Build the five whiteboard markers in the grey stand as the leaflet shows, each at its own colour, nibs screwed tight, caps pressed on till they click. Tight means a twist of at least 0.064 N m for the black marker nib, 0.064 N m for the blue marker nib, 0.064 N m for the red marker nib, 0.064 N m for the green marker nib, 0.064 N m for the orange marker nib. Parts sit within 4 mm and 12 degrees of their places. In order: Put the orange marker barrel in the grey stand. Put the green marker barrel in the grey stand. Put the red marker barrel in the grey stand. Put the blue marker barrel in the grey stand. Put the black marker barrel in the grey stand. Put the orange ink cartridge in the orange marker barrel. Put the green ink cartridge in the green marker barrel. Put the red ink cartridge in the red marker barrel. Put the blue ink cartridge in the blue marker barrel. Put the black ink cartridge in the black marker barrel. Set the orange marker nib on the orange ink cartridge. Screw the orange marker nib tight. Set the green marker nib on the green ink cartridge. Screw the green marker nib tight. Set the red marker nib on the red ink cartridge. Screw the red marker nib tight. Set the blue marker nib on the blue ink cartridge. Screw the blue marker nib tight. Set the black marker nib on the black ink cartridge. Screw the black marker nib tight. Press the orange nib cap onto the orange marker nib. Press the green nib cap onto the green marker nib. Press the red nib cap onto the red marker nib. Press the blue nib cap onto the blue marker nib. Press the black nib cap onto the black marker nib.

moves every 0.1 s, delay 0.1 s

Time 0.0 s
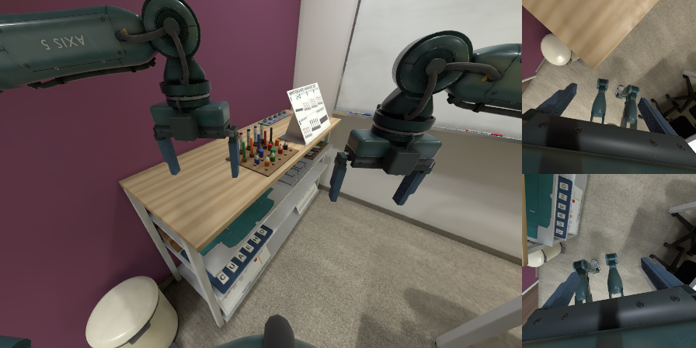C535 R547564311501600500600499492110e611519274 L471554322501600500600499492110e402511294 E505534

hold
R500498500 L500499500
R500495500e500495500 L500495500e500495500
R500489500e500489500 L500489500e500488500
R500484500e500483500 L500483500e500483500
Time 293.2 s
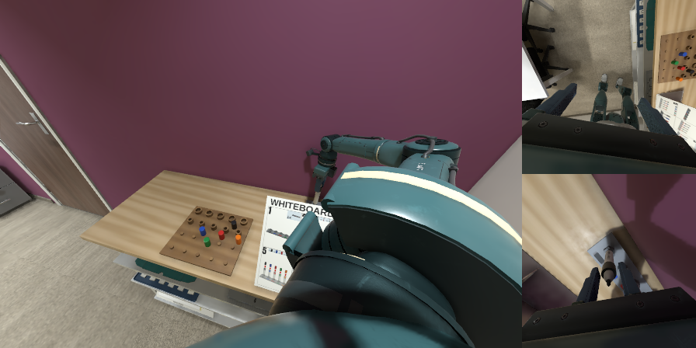C536 R562632396500600500564500577034e586555328 L404555257501600500561499579110e390511184 E448536

R500500500500447500500e500501499
R499500501500446500500
R500500500500458500500
R501500500500480500500
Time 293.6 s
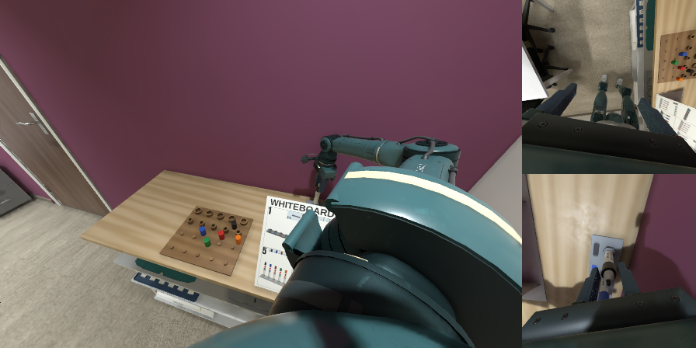C536 R562632396500600500479500598034e586555328 L405555257501600500561499579110e390511184 E448536

hold
R500500500
R500500500500500500486
hold
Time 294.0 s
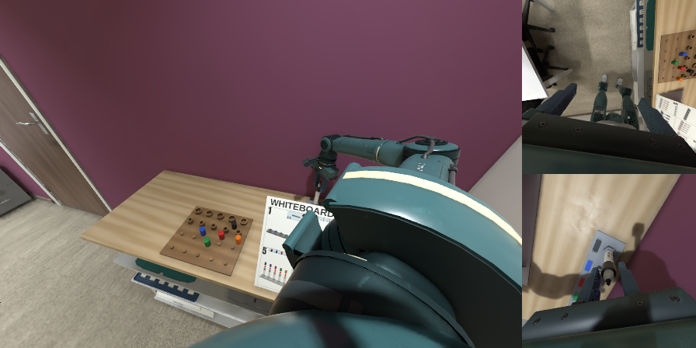C536 R562632396500600500462500592034e586555328 L404555257501600500561499579110e390511184 E448536

hold
hold
R500500500500512500500
R500500500500534500500
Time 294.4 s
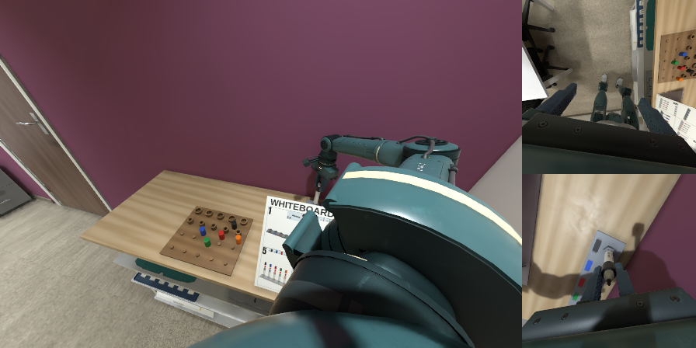C536 R562632396500600500462500592024e586555328 L404555257501600500561499579110e390511184 E448536

R500500500500548500500e501502499
R500500500500552500500
R500500500499553500500
R499500500499554500500e499501500
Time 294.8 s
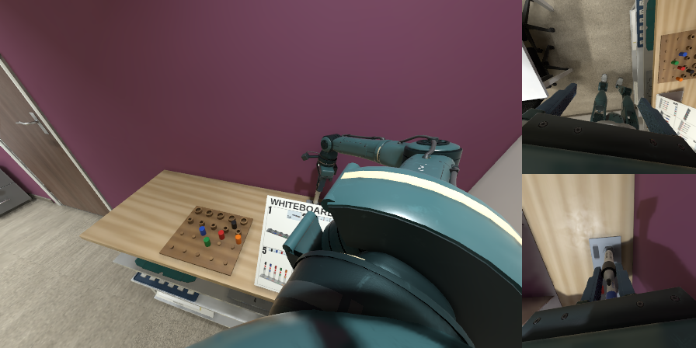C536 R562631396500600500513500599024e587554328 L404555257501600500561499579110e390511184 E448536

R499500500499554500500
R500501500500553500500
R500501500500553501500
R500501500500554501500e501502499
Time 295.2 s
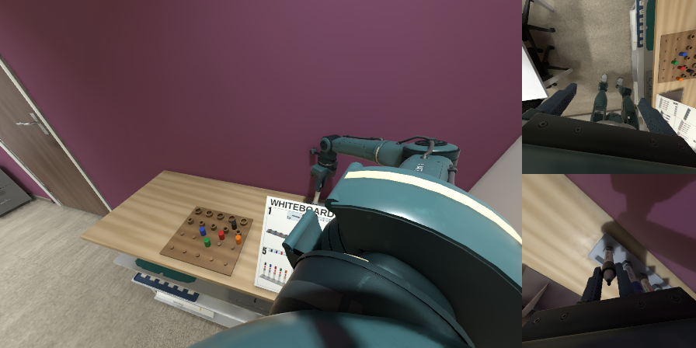C536 R562632396500600500581500559024e586555328 L405555257501600500561499579110e389511184 E448536

R500501500499554501500
R499501500499553501500
R499501500500553500500
R500501500500553500500e500502500
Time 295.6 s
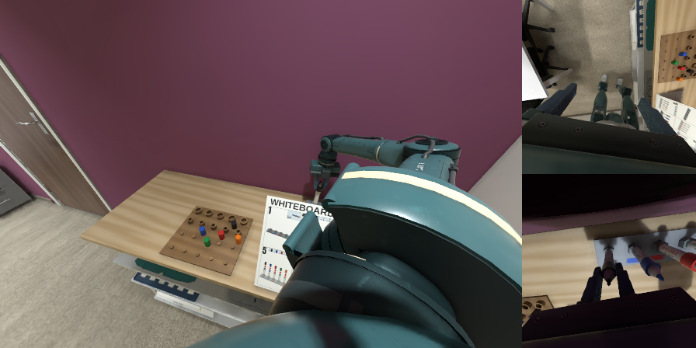C536 R562632396500600500596500474024e586554328 L404555257501600500561499579110e390511184 E448536

R500501500500554501500
R500501500500554501500
R500501500500553501500e501501499
R499501500500553501500
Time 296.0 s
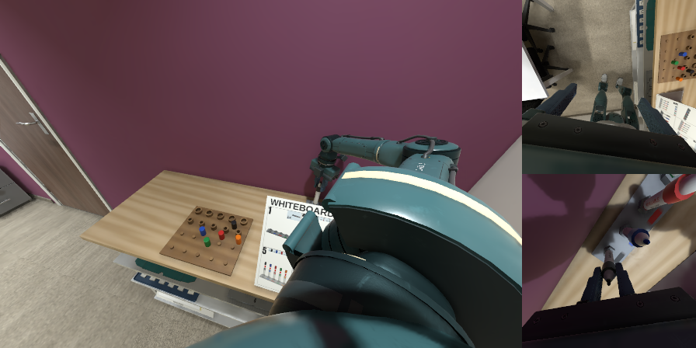C536 R562632396500600500556500417024e586554328 L404555257501600500561499579110e390511184 E448536

R499501500500554501500
R500501500500554500500e500501500
R500501500499541500500
R500501500500520500500
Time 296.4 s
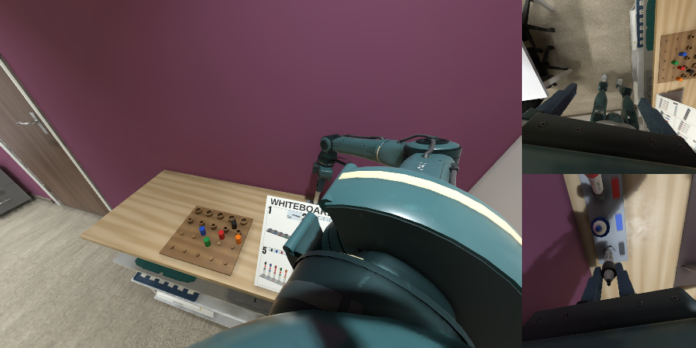C536 R562632396500600500470500405024e586554328 L404555257501600500561499579110e390511184 E448536

hold
hold
hold
R500501500500500501510
hold
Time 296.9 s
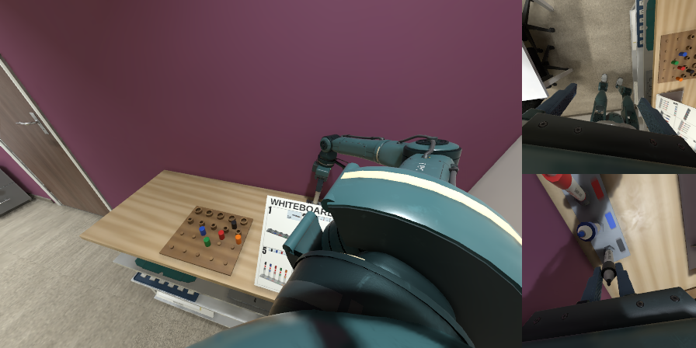C536 R562632396501600500454501411024e586554328 L404555257501600500561499579110e390511184 E448536

hold
hold
R500499500500487500500
R500499500500466500500
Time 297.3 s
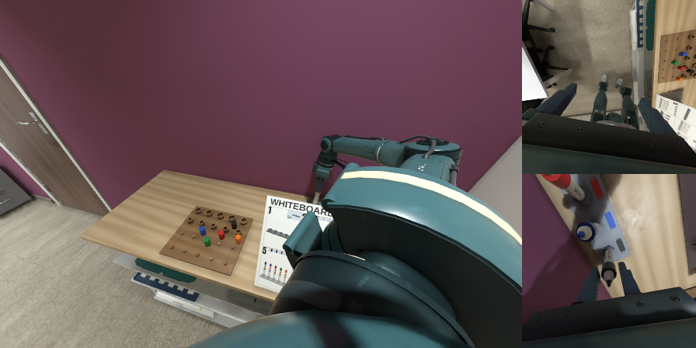C536 R562632396500600500453500412034e586554328 L404555257501600500561499579110e390511184 E448536

R500500500500452499500
R500500501500447499500e499502500
R500500500500446500500
R500500500500446500500
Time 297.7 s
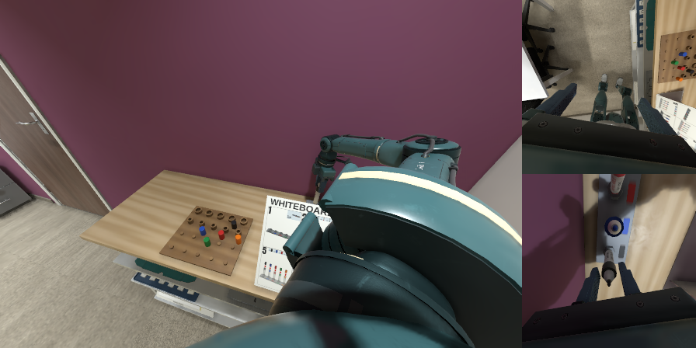C536 R562632396500600500504500400034e586554328 L404555257501600500561499579110e390511184 E448536

R500500500501446500500
R500500500501446500500
R501500500500446500500e500502499
R500500500500446500500
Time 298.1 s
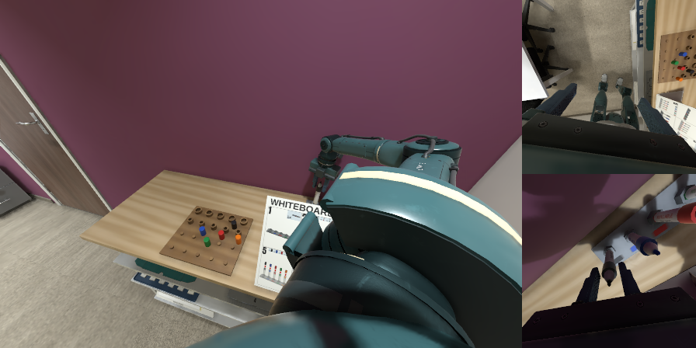C536 R562632396500600500582500442034e586554328 L404555257501600500561499579110e390511184 E448536

R500500500500446500500
R500501500500446500500
R500500500501446500500e501502499
R500500500501446500500
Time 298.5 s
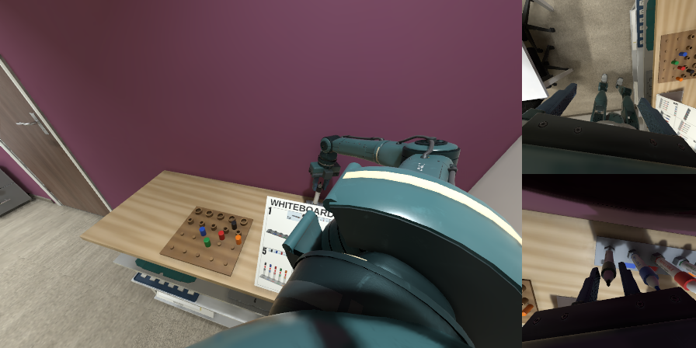C536 R562633396500600500600500510034e586555328 L404556257501600500561499579110e389511184 E448536

R500500500500446500500
R499500500500446499500e499500501
R500500500501447499500
R500500500501447500500
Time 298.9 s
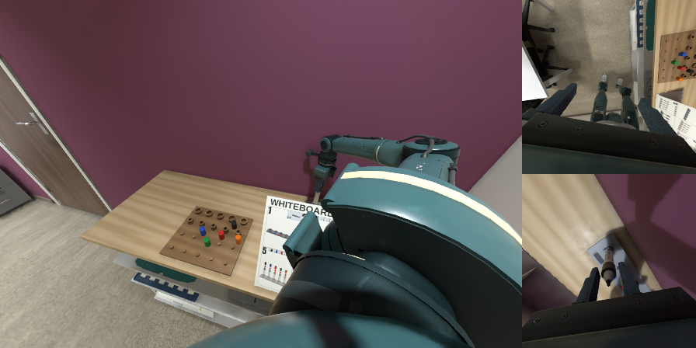C536 R562632396500600500553500585034e586554328 L404555257501600500561499579110e390511184 E448536

R501500500500458500500
R500499500500479500500
R500500500
hold
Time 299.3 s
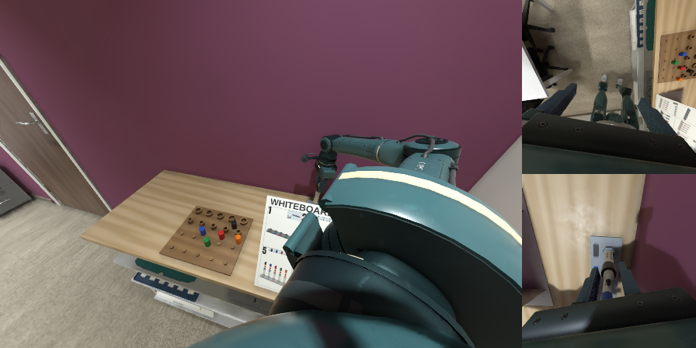C536 R562632396500600500498500600034e586554328 L404555257501600500561499579110e390511184 E448536

R500500500500500500497
hold
R500500500500500500497
hold
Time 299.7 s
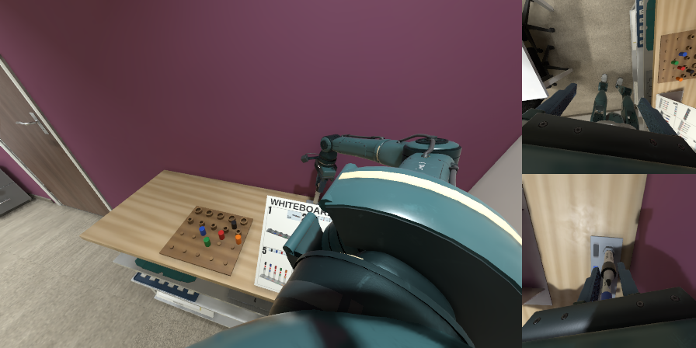C536 R562632396500600500497500600031e586554328 L404555257501600500561499579110e390511184 E448536

R500500500500501500497
hold
R500500500500500500497
hold
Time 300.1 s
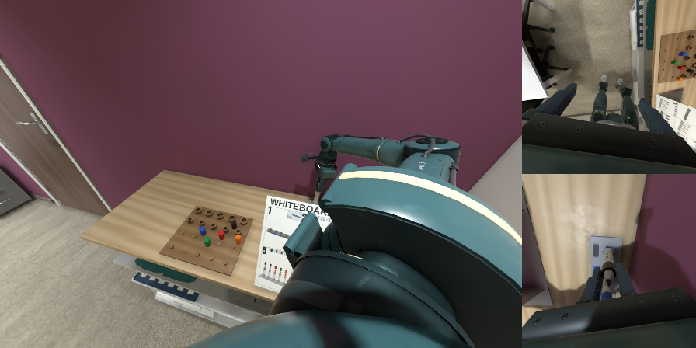C536 R562632396500600500498500600026e586554328 L404555257501600500561499579110e390511184 E448536

hold
R500500500500500500497
R500500500500512500500e500503500
R500500500500533500500
R500500500500548500500
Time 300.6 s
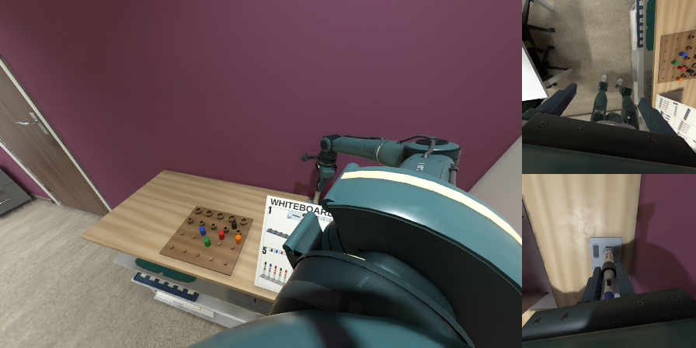C536 R562632396500600500512500599024e586554328 L404555257501600500561499579110e390511184 E448536

R500500500499553500500e499501501
R500500500499554500500
R500501500500554501500
R500501500500554501500
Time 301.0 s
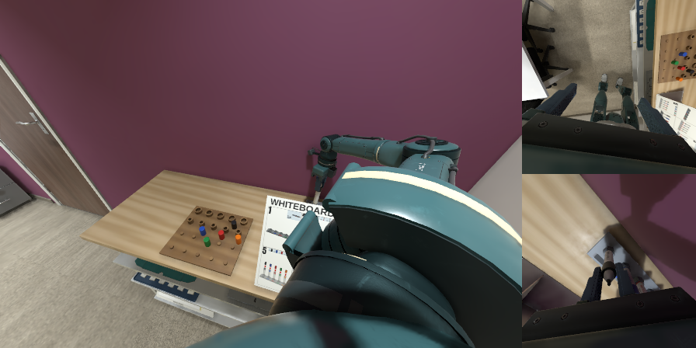C536 R562632396500600500579500562024e586555328 L404555257501600500561499579110e390511184 E448536

R500501500499554500500e499502500
R499501500499553500500
R500501500500553501500
R500501500500554501500
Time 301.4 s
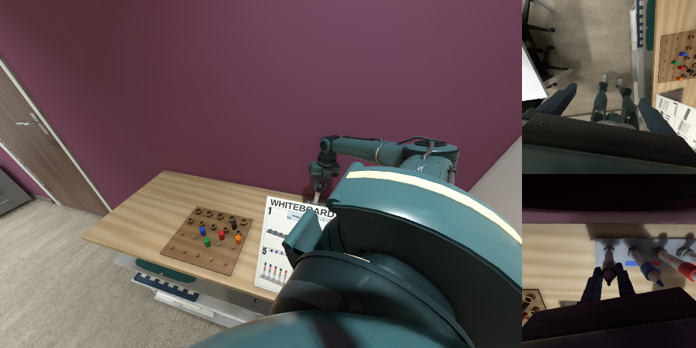C536 R562633396501600500599500486024e586555328 L405556257501600500561499579110e390511184 E448536

R500501500499554501500e500501500
R499501500499554500500
R500501500500554500500
R500501500500553500500
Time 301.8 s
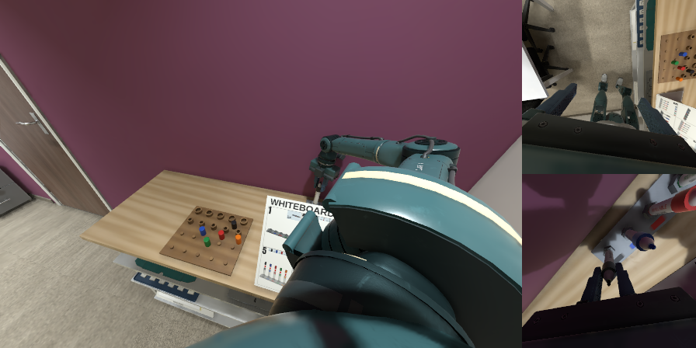C536 R562632396501600500558499419024e586555328 L404555257501600500561499579110e390511184 E448536

R500501500500553501500e501502498
R500501500500554501500
R500500500500554501500
R500500500500543500500
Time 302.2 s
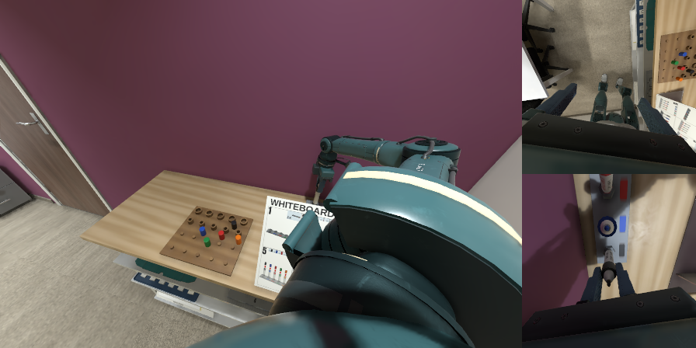C536 R562633396500600500482500402025e586555328 L405555257501600500561499579110e390511184 E448536

R500500501500522500500
R500500500500507500500
hold
R500500500
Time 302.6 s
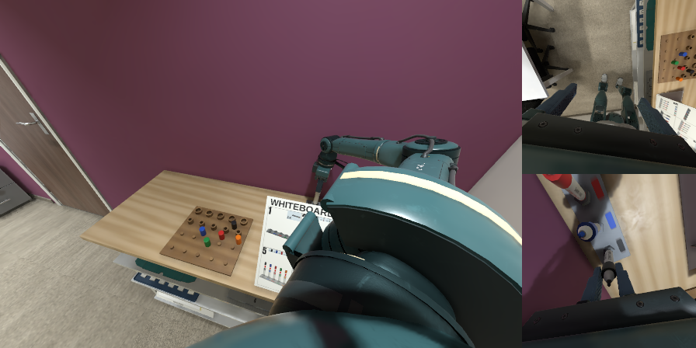C536 R562633396500600500454500411024e586554328 L404555257501600500561499579110e390511184 E448536

hold
hold
R500500500500500500515
hold
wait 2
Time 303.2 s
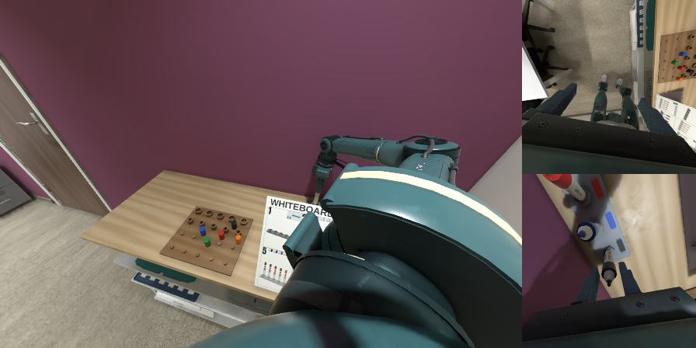C536 R562633396500600500454500411039e586554328 L404555257501600500561499579110e390511184 E448536

R500496500
R500489500e503504496
R500476500e505505494
R499460500e505501495
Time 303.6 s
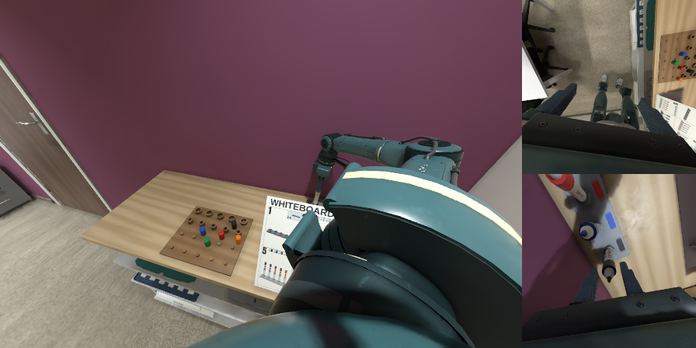C536 R562631396500600500454500411039e587555327 L404555257501600500561499579110e390511184 E448536

R492451498499496500500e503500496
R480450496499490500500
R465463495500484500500
R451486493500477500500
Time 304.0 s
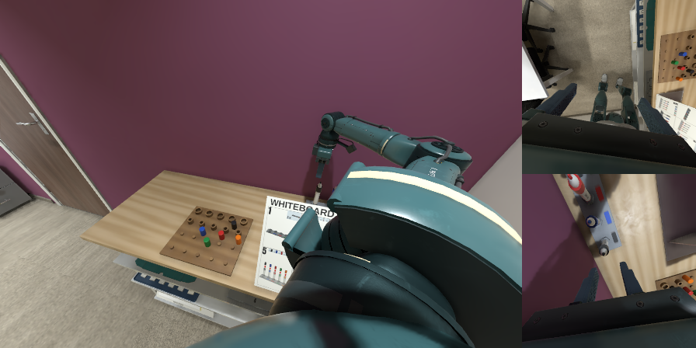C536 R556609395500600500463500407039e588555326 L404555257501600500561499579110e389511184 E448536

R443505491500473500500
R443517491500473500500
R444522490500473500500
R445523489500473500500
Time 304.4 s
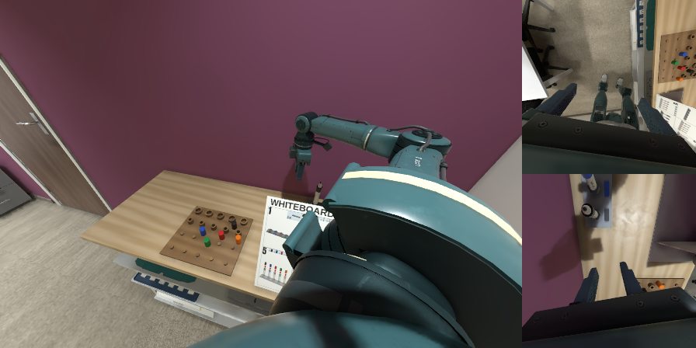C536 R535611391500600500496500400039e582552332 L404555257501600500561499579110e390511184 E448536

R446523485500473500500
R447524481500472500500
R450524477500472501500
R453524473500472501500
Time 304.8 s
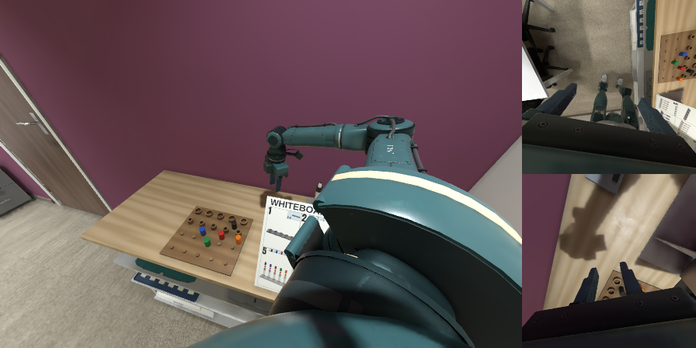C536 R509623384501600500542500409039e570548342 L404555257501600500561499579110e390511184 E448536

R456524467500472501500e471496514 Le500501500
R459524462500472500500
R463522459501473500500
R467524456500474500500
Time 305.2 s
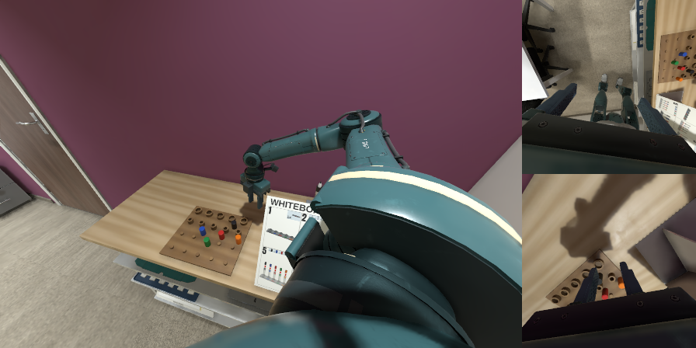C536 R490633368501600500576500435039e558546348 L404555257501600500561499579110e390511184 E448536

R470525457500475501497
R472526460500477501497
R479524470500483500500
R489520484500491500500
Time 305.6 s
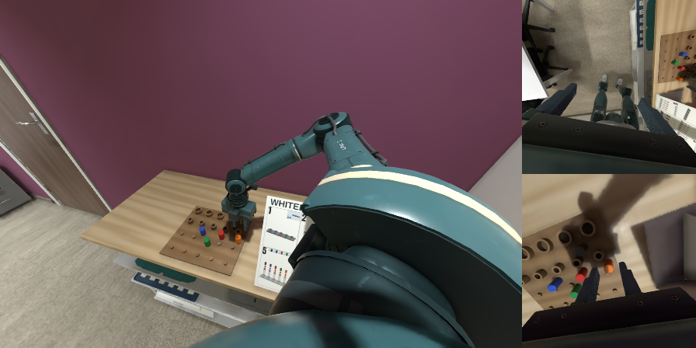C536 R478644350500600500594500465036e544549352 L404555257501600500561499579110e390511184 E448536

R496514495e495510500
Re499505500
R501502501
hold
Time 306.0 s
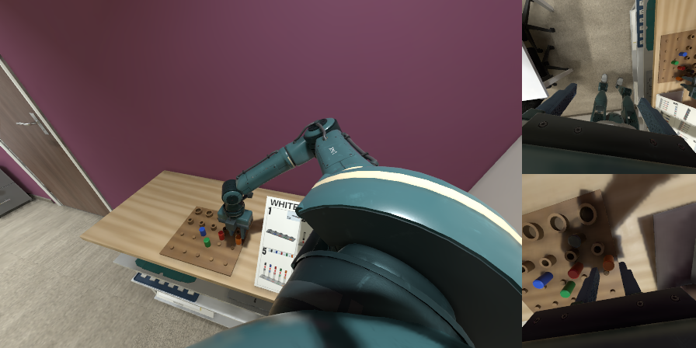C536 R476649348500600500595500470036e538553353 L404556257501600500561499579110e389511184 E448536

hold
hold
R500504500
R500509501
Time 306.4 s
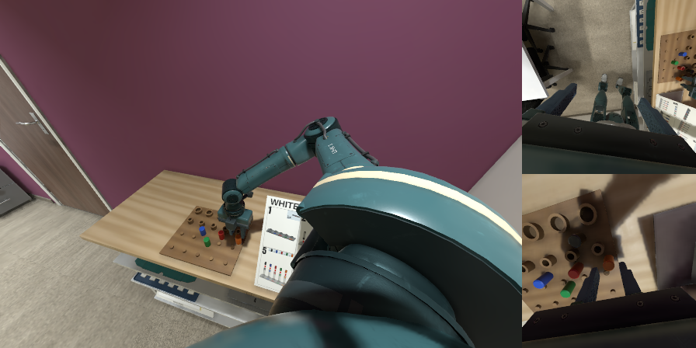C536 R476649348500600500595500470036e539552353 L404555257501600500561499579110e390511184 E448536

R500516501
R500520500
R500517500
R500512500
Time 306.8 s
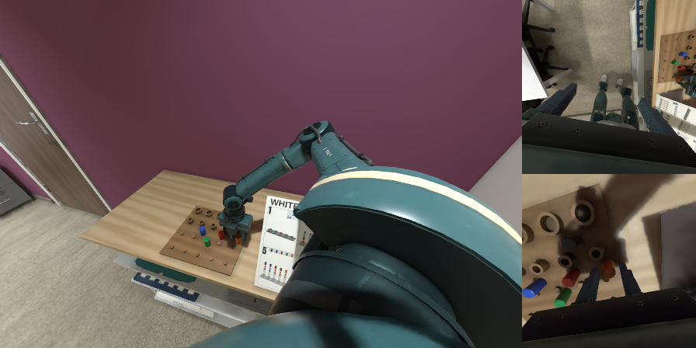C536 R476656348500600500595500470036e536555353 L404555257501600500561499579110e390511184 E448536

R500506500
hold
hold
R500500500500500500479
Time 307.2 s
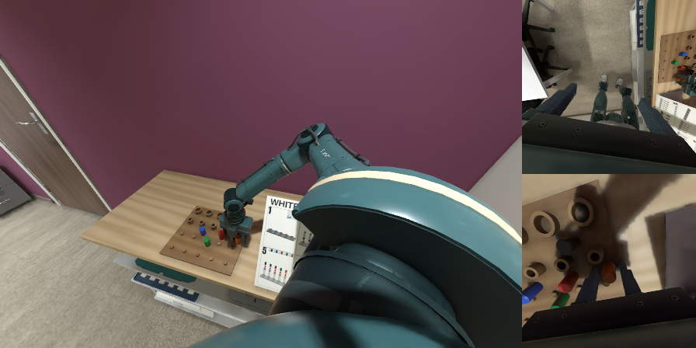C536 R476658348500600500595500470036e535556353 L404555257501600500561499579110e390511184 E448536

hold
hold
hold
hold
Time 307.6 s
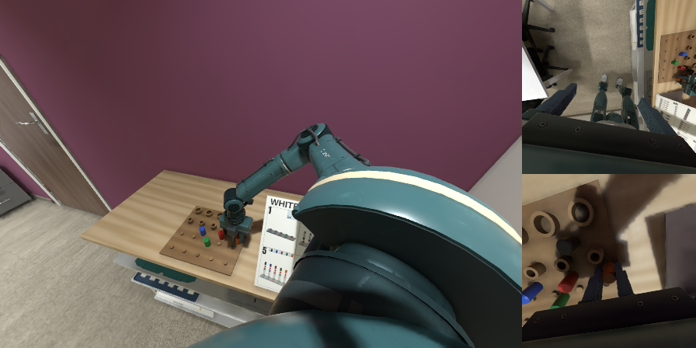C536 R476658348500600500595500470021e535556353 L404555257501600500561499579110e390511184 E448536

hold
R500491500500500500490
R500480500
R500463500
R500450499
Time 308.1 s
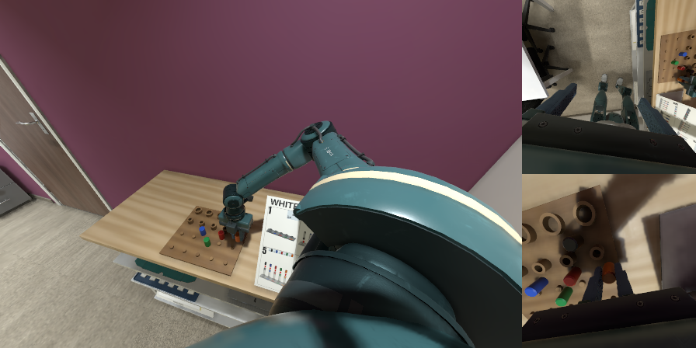C536 R476654348500600500595500470021e537555353 L404555257501600500561499579110e390511184 E448536

R501441499e522479498
R502437500e522479496
R509438505e527483493
R519444511e534488490
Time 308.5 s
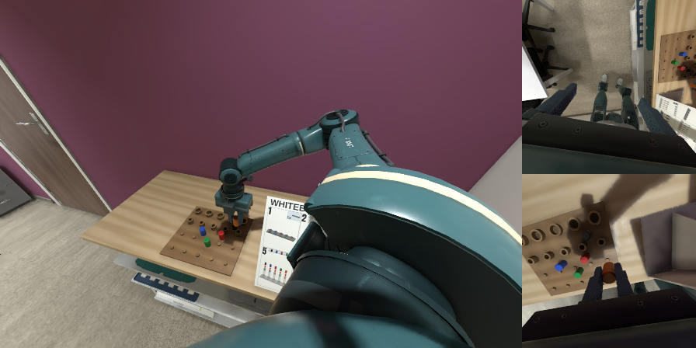C536 R476630348500600501595501470021e547547352 L405555257501600500561499579110e390511184 E448536

R534457518499499500500e542498485
R546472525
R554487528
R558497527
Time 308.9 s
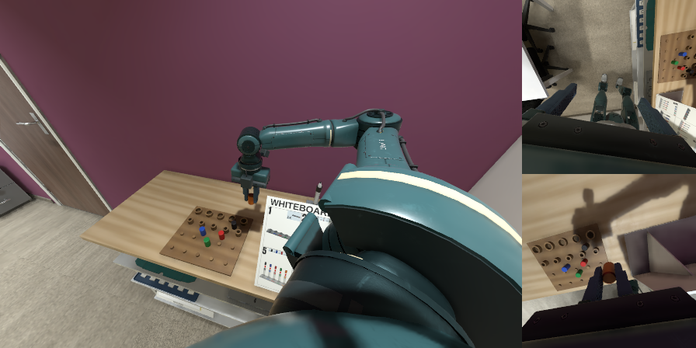C536 R490611356499600500596501470021e564545345 L404555257501600500561499579110e390511184 E448536

R560501523
R562501518
R563501514e535518464
R564501511e531517463
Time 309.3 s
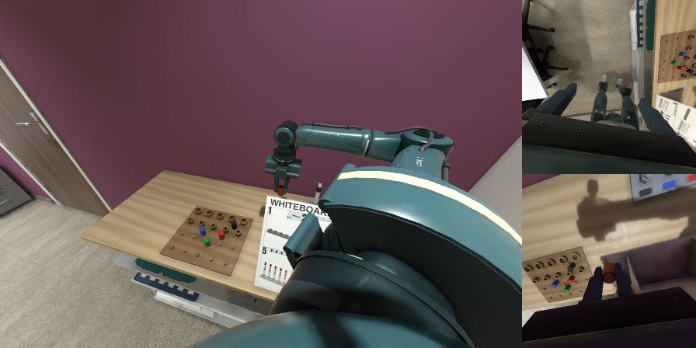C536 R515610366499600500596501470021e583551332 L404555257501600500561499579110e390511184 E448536

R564501509e527516462
R564501507
R563502506
R564501505
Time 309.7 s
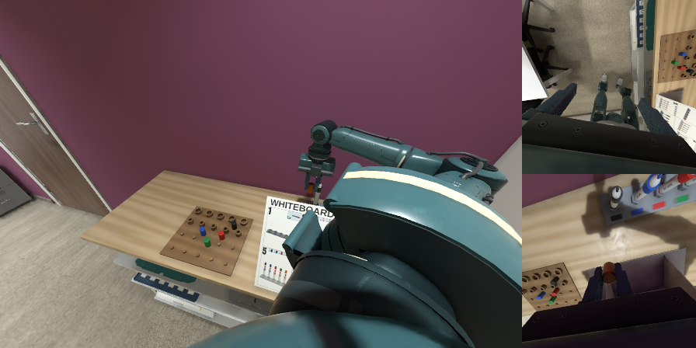C536 R546611371499600500596501470021e595558315 L404556257501600500561499579110e389511184 E448536

R564501504e512505473
R564501504e509505477
R563501505e507502481
R563501505e505499486
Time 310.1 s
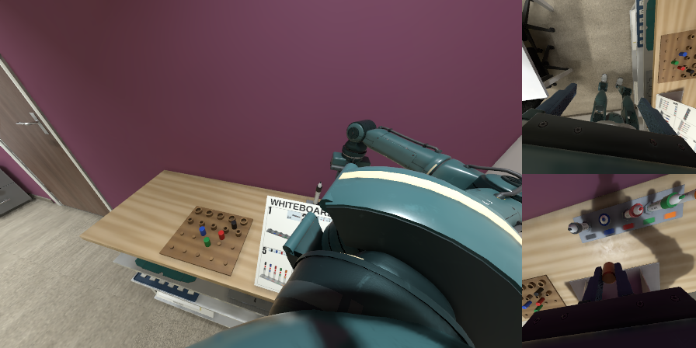C536 R574610373499600500595500470021e601560303 L404555257501600500561499579110e390511184 E448536

R564501504e503499492
R564500504
R563501505
R562502505
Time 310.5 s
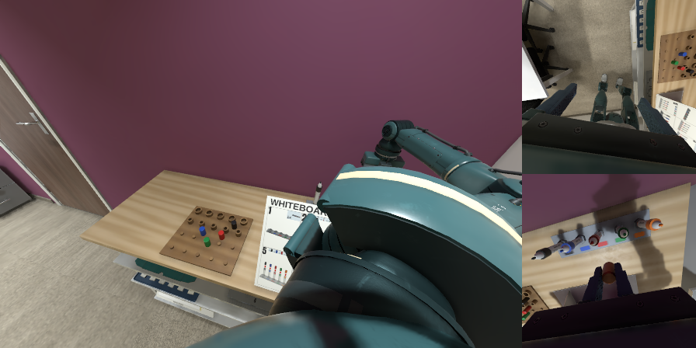C536 R602611374499600499595500470021e602559299 L404555257501600500561499579110e390511184 E448536

R560505505501500499500
R554508505
R536512504
R516514503
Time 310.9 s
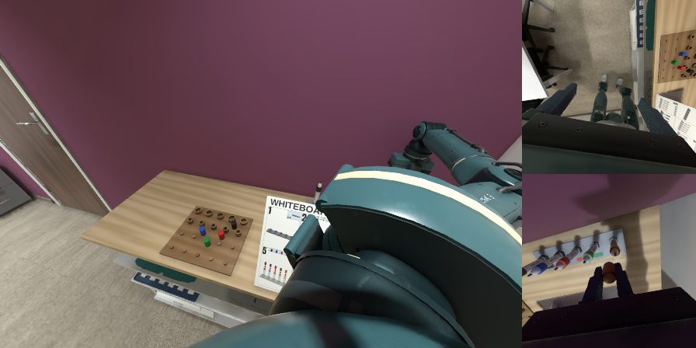C536 R627613376499600500595501470021e600557305 L404555257501600500561499579110e389511184 E448536

R504509502
R501504501
hold
hold
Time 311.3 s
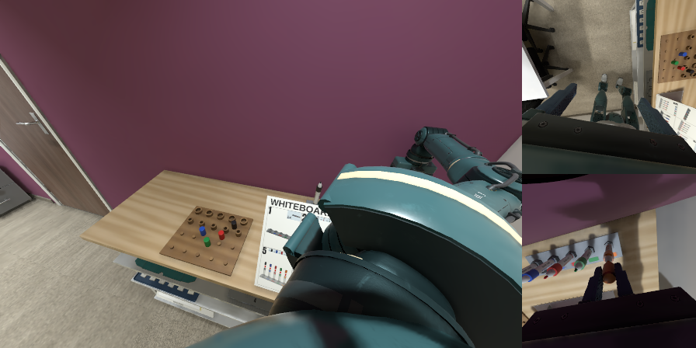C536 R629617376500600500595500470021e599558307 L404555257501600500561499579110e390511184 E448536

hold
hold
R499505502
R499511503
R500515502
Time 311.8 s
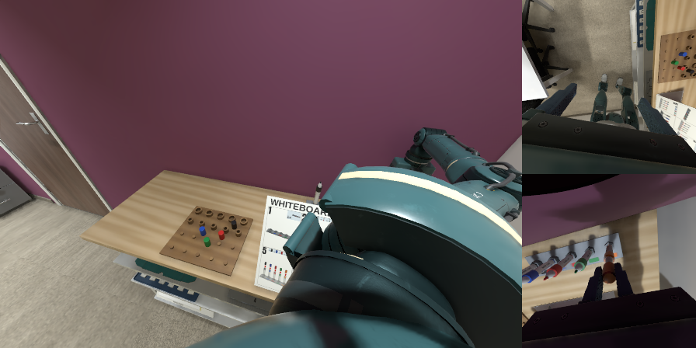C536 R629618377500600500595500470021e599559308 L404555257501600500561499579110e390511184 E448536

R500516501
R500515500
R500512500
R500510500
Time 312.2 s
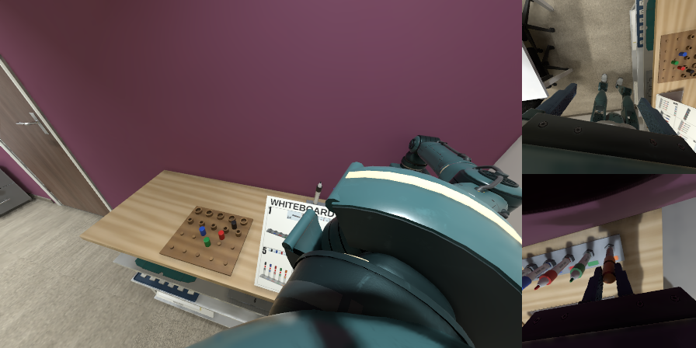C536 R629624377500600500596500470021e598561309 L404555257501600500561499579110e390511184 E448536

R500509500
R500509500
hold
R501506500
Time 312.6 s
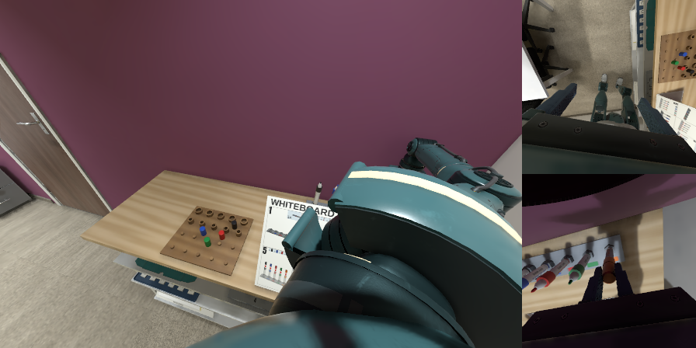C536 R629626378501600500596499471021e598562310 L405555257501600501561499579110e390511184 E448536

R501504500
R501502499
R500500499
R500499500
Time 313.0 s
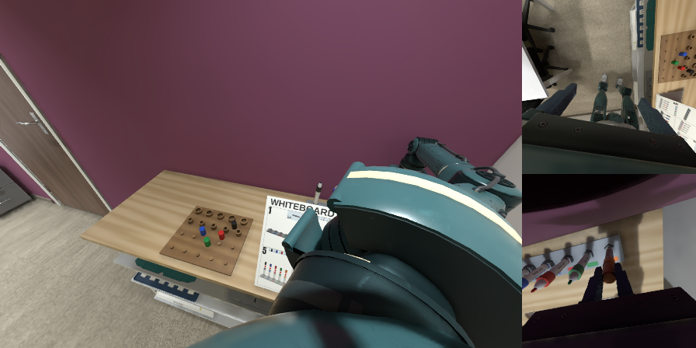C536 R629626377500600500596500471021e598562309 L404555257501600500561499579110e390511184 E448536

hold
hold
hold
hold
R499500500500500500516
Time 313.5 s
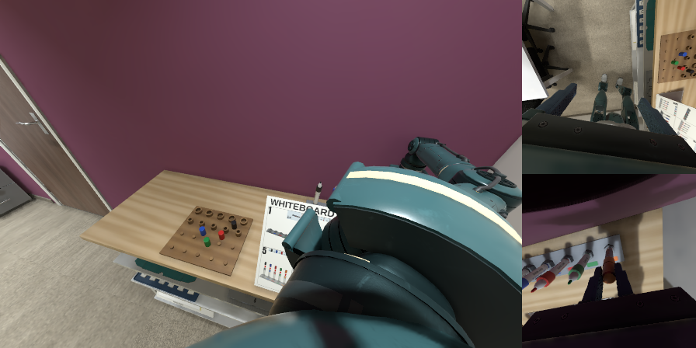C536 R629625377500600500595500470021e598562309 L404555257501600500561499579110e390511184 E448536

hold
hold
hold
R501499500
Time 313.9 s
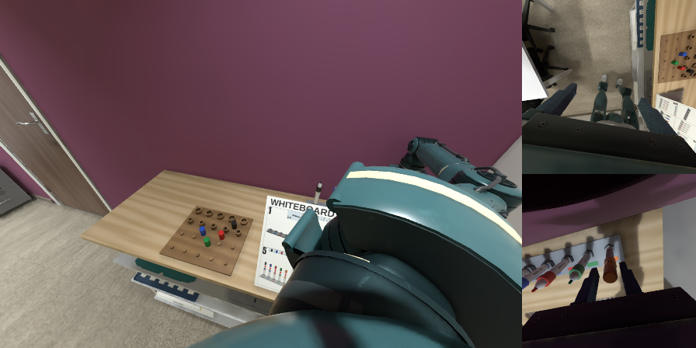C536 R629625377501600500596499470037e598562309 L404555257501600500561499579110e390511184 E448536

R500491500
R499480500
R497464499
R492451499
